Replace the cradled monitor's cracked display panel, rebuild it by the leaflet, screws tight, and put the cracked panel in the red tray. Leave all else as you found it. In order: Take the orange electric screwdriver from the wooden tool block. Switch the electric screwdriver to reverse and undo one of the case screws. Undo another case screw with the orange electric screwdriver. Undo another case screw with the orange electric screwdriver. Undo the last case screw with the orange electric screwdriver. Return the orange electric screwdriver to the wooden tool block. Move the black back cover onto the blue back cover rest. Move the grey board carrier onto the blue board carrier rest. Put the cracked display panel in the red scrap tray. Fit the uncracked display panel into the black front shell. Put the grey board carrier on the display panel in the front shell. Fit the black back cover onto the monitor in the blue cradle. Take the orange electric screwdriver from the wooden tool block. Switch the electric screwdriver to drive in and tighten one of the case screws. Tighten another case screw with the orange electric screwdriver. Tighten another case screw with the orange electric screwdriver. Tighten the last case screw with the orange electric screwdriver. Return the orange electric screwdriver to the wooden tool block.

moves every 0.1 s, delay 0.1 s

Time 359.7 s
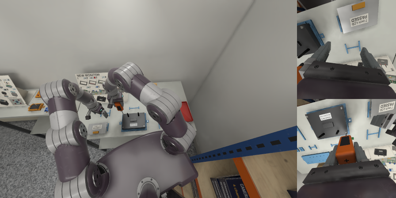C557 R443679351500600501400500492046e482573319 L404699341500600501406500534094e417582309

hold
hold
hold
R501505499
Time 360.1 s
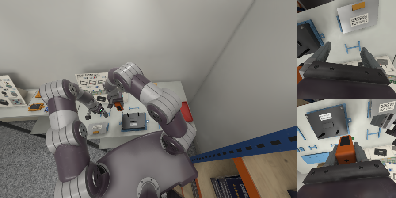C557 R443679351500600501400500492046e482573319 L404699341500600501406500534094e417582309

R502502499
R502496499
R501490500
R502487501
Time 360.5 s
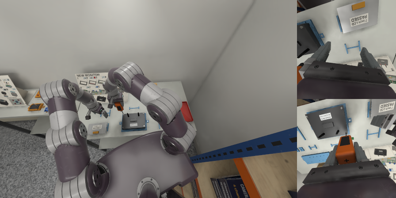C557 R444679350500600501400500492046e482572318 L404699340500600500406500534094e418582308

R506490502500499500500
R516493508500494500500
R527496516500487500500
R536497521500484500500
